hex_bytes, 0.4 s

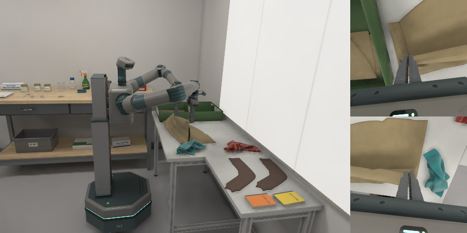R 148 576 1702, 0 100 0, 20 0 -98, 5. L 34 651 2051, 0 100 -1, 21 -1 -98, 5. Base. Camera 1536, 1 31 95, 100 -4 0

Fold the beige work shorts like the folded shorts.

A0E7FF9F5800800800FFF9387FA8F6800800800FFF800800800
